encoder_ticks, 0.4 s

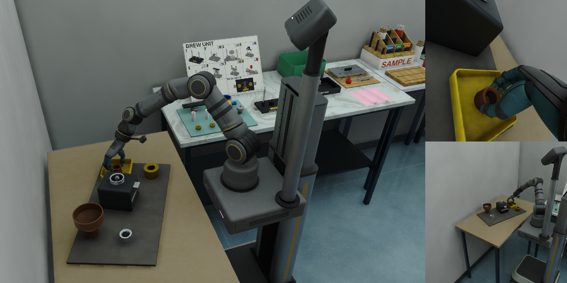R joints 59 37 25 94 30 36 -84, 493 -228 43, 0 0 -100, 93 37 0, 31, tips 15 16 105, 20 61 105, 5 60 105. Torso joints 509. Base. Camera 590 1037 1063, -30 -75 -59, -94 35 3
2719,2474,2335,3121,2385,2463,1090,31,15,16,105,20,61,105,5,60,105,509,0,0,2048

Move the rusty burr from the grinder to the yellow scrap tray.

2722,2472,2337,3110,2377,2488,1082,37,16,14,105,20,64,105,5,63,105,509,0,0,2048
